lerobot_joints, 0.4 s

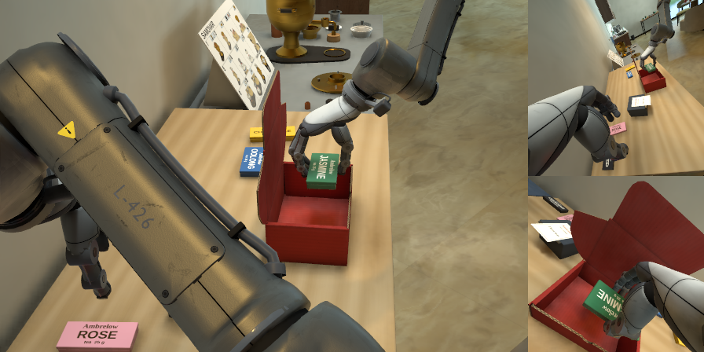R joints 68 87 -110 134 13 -48 101, 515 -340 917, -1 0 -100, 100 0 -1, 51, tips 13 16 134, 25 83 135, 7 83 135, -12 83 132. L joints 65 51 -34 82 105 -85 -30, 700 209 1123, -12 -13 -98, -27 96 -9, 51, tips 13 -17 134, 25 -84 135, 6 -85 135, -11 -85 131. Torso joints 761. Base. Camera 460 647 1493, 14 -85 -51, -99 -14 -4
{"right_j1.pos": 68.3, "right_j2.pos": 87.5, "right_j3.pos": -109.5, "right_j4.pos": 133.5, "right_j5.pos": 13.1, "right_j6.pos": -47.8, "right_j7.pos": 100.7, "right_grip.pos": 49, "right_thumb_x.pos": 12.8, "right_thumb_y.pos": 15.6, "right_thumb_z.pos": 133.9, "right_index_x.pos": 24.9, "right_index_y.pos": 82.8, "right_index_z.pos": 135.2, "right_middle_x.pos": 6.5, "right_middle_y.pos": 82.7, "right_middle_z.pos": 135.3, "right_ring_x.pos": -11.6, "right_ring_y.pos": 82.8, "right_ring_z.pos": 131.7, "left_j1.pos": 64.9, "left_j2.pos": 50.8, "left_j3.pos": -33.5, "left_j4.pos": 81.9, "left_j5.pos": 105.4, "left_j6.pos": -84.6, "left_j7.pos": -30.1, "left_grip.pos": 49, "left_thumb_x.pos": 13.1, "left_thumb_y.pos": -17.3, "left_thumb_z.pos": 134.0, "left_index_x.pos": 24.6, "left_index_y.pos": -84.3, "left_index_z.pos": 135.2, "left_middle_x.pos": 6.4, "left_middle_y.pos": -84.7, "left_middle_z.pos": 135.4, "left_ring_x.pos": -11.2, "left_ring_y.pos": -85.4, "left_ring_z.pos": 131.3, "t1.pos": 761.5, "forward.pos": 0.0, "left.pos": 0.0, "turn_left.pos": 0.0}

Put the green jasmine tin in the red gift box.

{"right_j1.pos": 67.9, "right_j2.pos": 85.6, "right_j3.pos": -109.0, "right_j4.pos": 133.5, "right_j5.pos": 13.2, "right_j6.pos": -49.7, "right_j7.pos": 101.9, "right_grip.pos": 35, "right_thumb_x.pos": 14.2, "right_thumb_y.pos": 33.9, "right_thumb_z.pos": 131.1, "right_index_x.pos": 23.7, "right_index_y.pos": 74.5, "right_index_z.pos": 134.1, "right_middle_x.pos": 6.4, "right_middle_y.pos": 75.0, "right_middle_z.pos": 133.6, "right_ring_x.pos": -11.5, "right_ring_y.pos": 79.3, "right_ring_z.pos": 130.7, "left_j1.pos": 65.6, "left_j2.pos": 52.0, "left_j3.pos": -35.1, "left_j4.pos": 85.9, "left_j5.pos": 100.9, "left_j6.pos": -85.5, "left_j7.pos": -35.1, "left_grip.pos": 49, "left_thumb_x.pos": 13.4, "left_thumb_y.pos": -17.0, "left_thumb_z.pos": 134.0, "left_index_x.pos": 24.6, "left_index_y.pos": -84.5, "left_index_z.pos": 135.2, "left_middle_x.pos": 6.4, "left_middle_y.pos": -85.0, "left_middle_z.pos": 135.4, "left_ring_x.pos": -11.2, "left_ring_y.pos": -84.8, "left_ring_z.pos": 131.3, "t1.pos": 761.6, "forward.pos": 0.0, "left.pos": 0.0, "turn_left.pos": 0.0}
